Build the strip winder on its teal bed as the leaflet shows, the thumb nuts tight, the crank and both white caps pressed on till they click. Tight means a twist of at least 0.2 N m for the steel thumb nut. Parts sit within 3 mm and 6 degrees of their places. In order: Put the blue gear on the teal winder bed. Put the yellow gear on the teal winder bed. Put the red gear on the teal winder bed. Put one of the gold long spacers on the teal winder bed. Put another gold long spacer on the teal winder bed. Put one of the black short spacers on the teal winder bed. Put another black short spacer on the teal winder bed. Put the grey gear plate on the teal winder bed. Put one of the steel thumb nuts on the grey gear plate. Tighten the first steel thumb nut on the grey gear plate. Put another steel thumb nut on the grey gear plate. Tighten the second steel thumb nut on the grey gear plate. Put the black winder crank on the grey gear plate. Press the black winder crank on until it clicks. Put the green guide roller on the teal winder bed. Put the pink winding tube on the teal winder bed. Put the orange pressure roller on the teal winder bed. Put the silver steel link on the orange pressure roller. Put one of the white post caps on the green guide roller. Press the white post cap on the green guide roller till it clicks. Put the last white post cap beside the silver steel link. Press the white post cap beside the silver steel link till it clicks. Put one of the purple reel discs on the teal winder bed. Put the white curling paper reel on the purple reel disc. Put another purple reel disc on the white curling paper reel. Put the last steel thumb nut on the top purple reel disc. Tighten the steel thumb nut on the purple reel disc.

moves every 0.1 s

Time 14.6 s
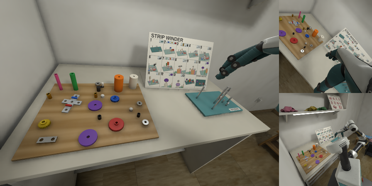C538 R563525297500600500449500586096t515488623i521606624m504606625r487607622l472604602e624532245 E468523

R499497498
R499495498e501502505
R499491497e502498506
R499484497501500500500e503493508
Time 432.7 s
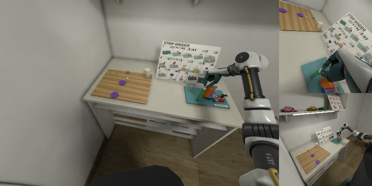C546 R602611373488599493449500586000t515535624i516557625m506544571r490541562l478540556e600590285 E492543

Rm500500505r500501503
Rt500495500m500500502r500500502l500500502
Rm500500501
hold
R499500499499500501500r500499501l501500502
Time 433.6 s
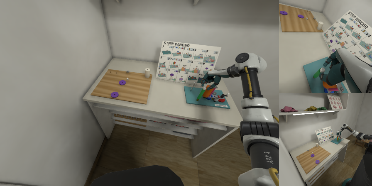C546 R602614373483598490449500586012t515528624i515565625m506544574r490540566l479540559e599590286 E492543

R499503498
R499499498
hold
hold
Rt500505500i501495500
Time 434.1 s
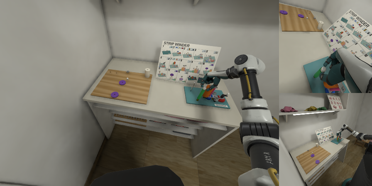C546 R602615373482598490449500586012t515528624i515565625m506544574r490540566l479540559e599590286 E492543

hold
Ri501495500
Rt500504500i500495500
Rt500504500i500499500
Rt500502499i500496498
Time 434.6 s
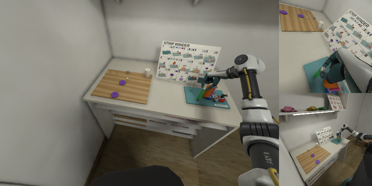C546 R602615373482598490449500586005t515533625i516561626m506544574r490540566l479540559e599590286 E492543

Rt500507497i501491496m500500498r500500498l500500498
Rt501512496i502485495m500500497r500500497
R499497499t501513496m500500497l501500497
R499496498m500500497r500500497
R499495498m500500497r500500497l501500498
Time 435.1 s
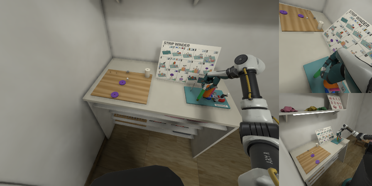C546 R602615373482598490449500586004t515533624i516559625m506544571r490540563l479540557e599590286 E492543

R499494498m500500497l500500498
R499494499m500500497r500500497l500500498
hold
Rm500500497r500501497l500501498
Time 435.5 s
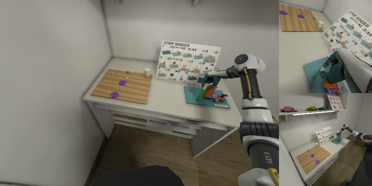C546 R602615373482598490449500586004t515533624i516559625m506544567r491540559l479540554e599590286 E492543

hold
hold
Rt501507498i501493498
Rt500501500i500501500m500500501r500499501l500499501
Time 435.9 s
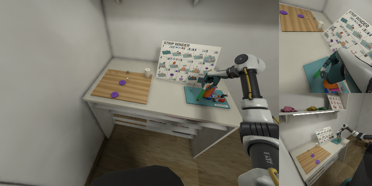C546 R602615373482598490449500586004t515533624i516559625m507544565r491541558l479541553e599590286 E492543

R499495498t500498500i500502500
Rt500496500i500504500
Rt500492500i499508500m500500502r500500502l500500502
Rt500494500m500501503r500500503l501499502
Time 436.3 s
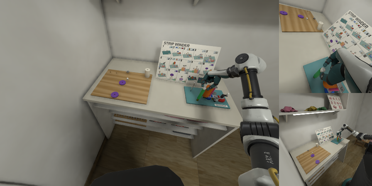C546 R602614373482598490449500586013t514527624i515565626m507544567r491540560l478540554e599590286 E492543

Rm500501504l501499503
Rm500500502r500500502l501499503
Rm500500502r500500502l500500502
Rm499500502r500500502l500500502
R498490499r499500502
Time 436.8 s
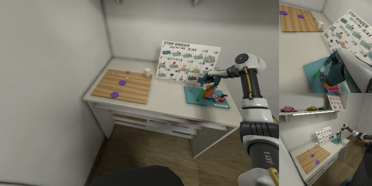C546 R602614373482598490449500586017t514525624i515569626m506545571r491539563l479539558e599590286 E492543

R496474500m500500502l500500502
R485472504500502500500r500500502
R468486509500504500500
R454503514500505500500m500499501r500501501
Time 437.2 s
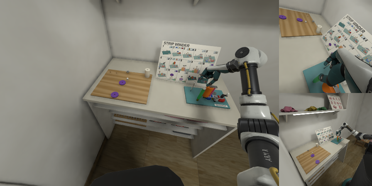C546 R596607375482598490452500588017t514525624i515569626m507545572r490539565l479539560e596590289 E492543

R449510517500506500500
R449512517500506500500m500499501
R449512516500506500500
R450512516500506500500m500500501
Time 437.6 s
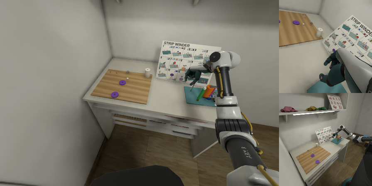C546 R575612383481598491459500591017t514525624i515569626m507544574r490540566l479539560e583599294 E492543

R450513516500506500500
R451512516500506500500
R450512516501506500500
R450512516501506500500
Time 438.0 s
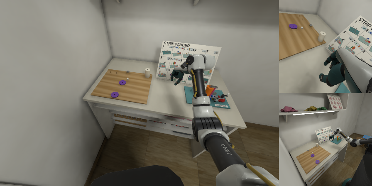C546 R557617389480598493466500594017t514525624i515569626m507544574r490540566l479539560e564604299 E492543

R450513516500505499500
R450512517500506499500
R450512517500506500500
R450512516501506500500
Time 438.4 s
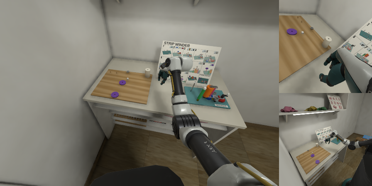C546 R534624397480598494475501597017t514525624i515569626m507544574r490540566l479539560e545605303 E492543

R450513516501506499500
R450513516501506499500
R450512516500506500500
R460509512501505500500
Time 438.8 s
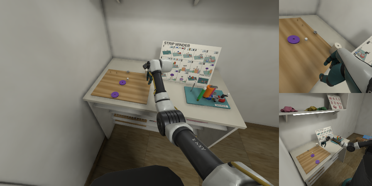C546 R514630405479598496484501599017t514525624i515569626m507544574r490540566l479539560e529599305 E492543

R480503506
R496500500
hold
hold
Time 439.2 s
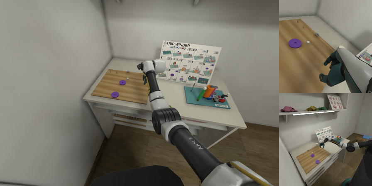C546 R509631406480598497486500599017t514525624i515569626m507544574r490540566l479539560e526598305 E492543

hold
hold
R499498500
R499498500
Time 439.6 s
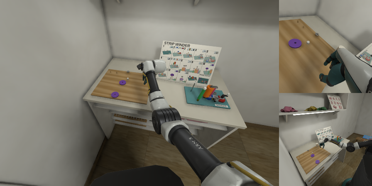C546 R509631407480598497486500599017t514525624i515569626m507544574r490540566l479539560e526598305 E492543

hold
hold
B501501500
B505505500
B514514499
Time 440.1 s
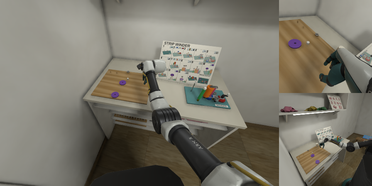C546 R509631407479598498486500599017t514525624i515569626m507544574r490540566l479539560e525598306 E492543

B524525498
B533534498
B538539499
B541541498
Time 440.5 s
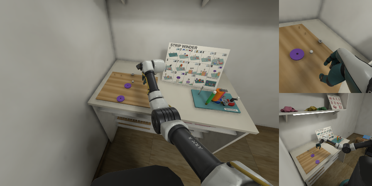C546 R508631407480598497486500599017t514525624i515569626m507544574r490540566l479539560e525597306 E492543

B539539498
B535535498
B527528499
B518519499
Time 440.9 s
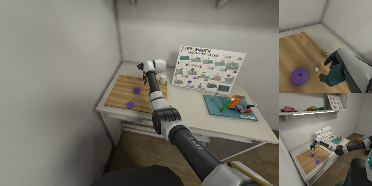C546 R510632406480598497486500599017t514525624i515569626m507544574r490540566l479539560e527598304 E492543

B508508500
hold
hold
hold
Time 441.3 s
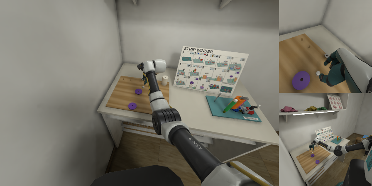C546 R509631406480598498486500599017t514525624i515569626m507544574r490540566l479539560e526598305 E492543

hold
hold
hold
hold
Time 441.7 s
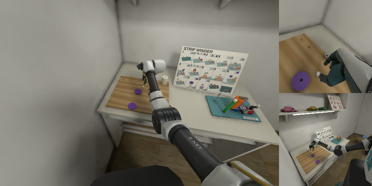C546 R509631407480598497486500599017t514525624i515569626m507544574r490540566l479539560e526598305 E492543

hold
R499511497
R497524496
R497527496
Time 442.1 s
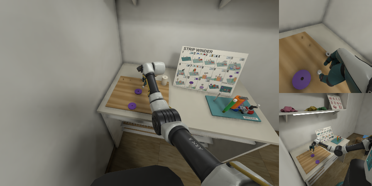C546 R509637406480598497486500599017t514525624i515569626m507544574r490540566l479539560e526599305 E492543

R498518498
R499513498
R500508498
R500503499
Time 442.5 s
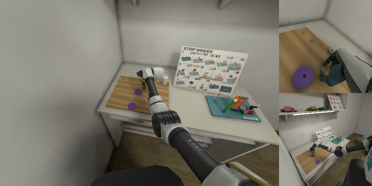C546 R508643406480598497486500599017t514525624i515569626m507544574r490540566l479539560e526601303 E492543

hold
hold
hold
Rt501505500i501493500
hold
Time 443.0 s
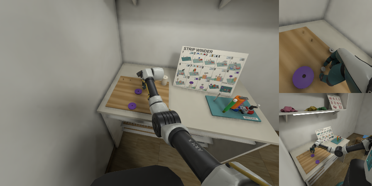C546 R508644406480598497486500599013t515527624i515566626m507544574r490540566l479539560e526600304 E492543

Ri500493499
Rt500504500i500493499
hold
Rt500503500
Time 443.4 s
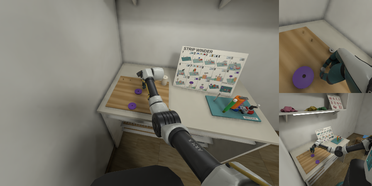C546 R508644406480598497486500599006t515531624i516559625m507544574r490540566l479539560e526600304 E492543

Rt500502499i500499499
Rt501506498i501495498m500500498r500500498l500501498
R500490498i501494498m500500497r500500497l501500497
R503474498t500506499l501500497
R513466496500499500500m500500497r500500497l501500497
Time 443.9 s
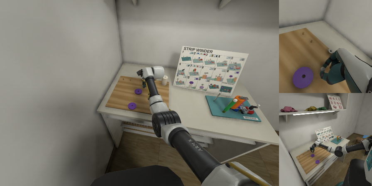C546 R509640406480598497486500599005t515532624i516559625m507544572r490540563l479539557e526600303 E492543

R529469492m500500497r500500497
R542478489t501507498i501494498m500500497l500500498
R549484488m500500497r500501497l500500498
R550486488
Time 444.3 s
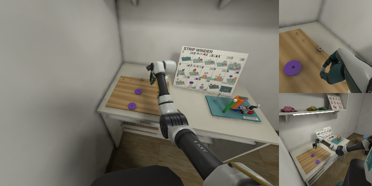C546 R525630402480598497485500599005t515532624i516559625m507544568r490540560l479539554e536604303 E492543

R550487487500499500500m500500497l500501498
R550486487
R550487487m500500497r499501499l500501499
R550486488
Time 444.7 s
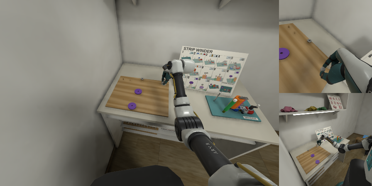C546 R543626398480598497485499599005t516532624i516559625m507544566r490541558l479540553e552606301 E492543

R551486487499499500500
R551486487
R550486487
R551486487
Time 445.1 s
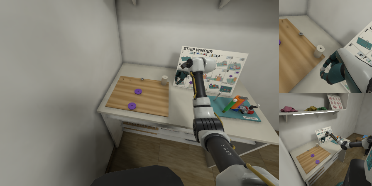C546 R567620392480598497484500599005t516532624i516559625m507544564r490542558l478540552e569604298 E492543

R550486487500499500500
R550486487
R550486487
R550487488
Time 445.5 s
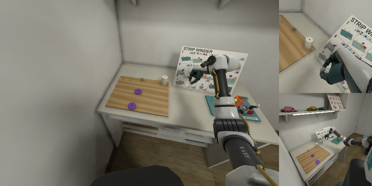C546 R588615387480598496483500598005t516532624i516559625m507544564r490542558l478540552e585597294 E492543

R550486488
R550486487500499500500
R550485487
R549486487
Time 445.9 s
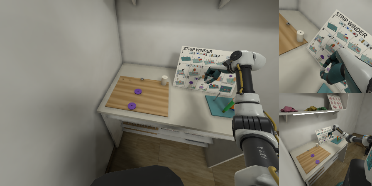C546 R610610383479598496482500598005t516532624i516559625m507544564r490542558l478540552e595588291 E492543

R550486487
R539489489
R518493494
hold
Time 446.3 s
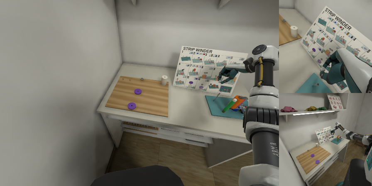C546 R625607379479598496482500598005t516532624i516559625m507544564r490542558l478540552e598579293 E492543

hold
R498498498
hold
hold
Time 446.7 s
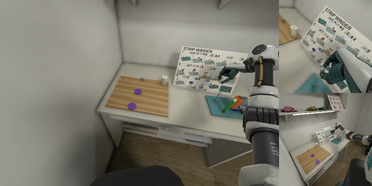C546 R625607379480598496482500598005t516532624i516559625m507544564r490542558l478540552e599579293 E492543

R498498497
hold
hold
hold
B500500495
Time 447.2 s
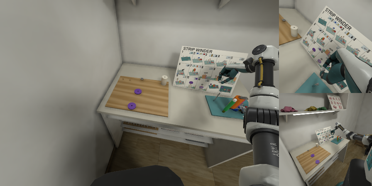C546 R625607379480598496482500598005t516532624i516559625m507544564r490542558l478540552e599579293 E492543

B500500481
B501500463
R500497497501500500500 B501501450
B500501448
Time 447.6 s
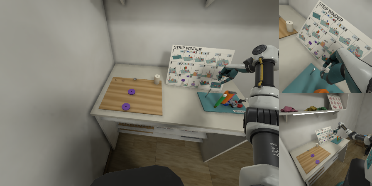C546 R625607379480598496482500598005t516532624i516559625m507544564r490542558l478540552e599579292 E492543

B500501459
B500500477
hold
R497499500
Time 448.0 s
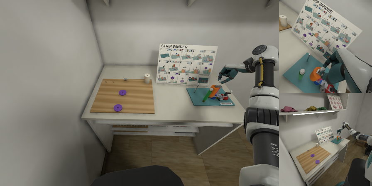C546 R625606379480598497482500598005t516532624i516559625m507544564r490542558l478540552e599579293 E492543

hold
hold
hold
R498503498
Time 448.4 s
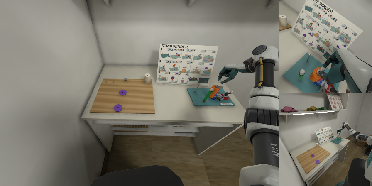C546 R625607379480598496482500598005t516532624i516559625m507544564r490542558l478540552e599579292 E492543

R498507499
R498508500
R499506499
R499505498
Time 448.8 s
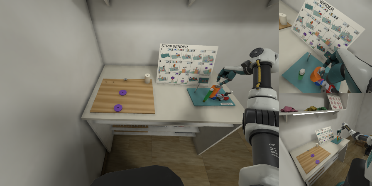C546 R625610379480598496482500598005t516532624i516559625m507544564r490542558l478540552e599580292 E492543

R499505497
R499507498
R498509498
hold
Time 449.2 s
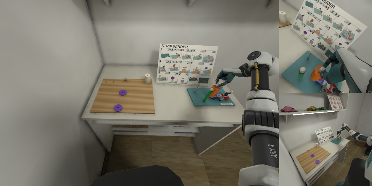C546 R625614379480598496482500598005t516532624i516559625m507544564r490542558l478540552e599582292 E492543

hold
R499498498
hold
hold
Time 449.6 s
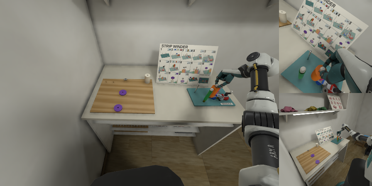C546 R625615379480598496482500598004t516532624i516559625m507544564r490542558l478540552e599582291 E492543

Rt500504499i501495499
Rt500501500i500498500
Rt500499500i500501500
Rt500497500i499503500
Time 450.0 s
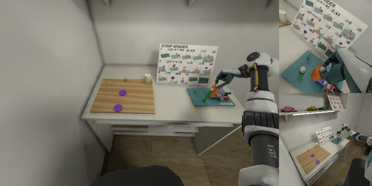C546 R625615379480598496482500598006t515532624i516560625m507544564r490542558l478540552e599582291 E492543

Rt500497500
Ri500502500
Ri500503500m500499503r500500502l500500502
Rm500497504l500500503
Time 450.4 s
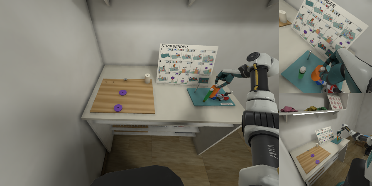C546 R625615379480598496482500598010t515529624i516563625m507544565r490542558l478540553e599582292 E492543

R498496498m500500507r500499506l500499503
R497489498501500496500m499500505l500500502
R496484497501500493500t500499500i500501500r500499505l500500502
R496486497m500500502r500500502
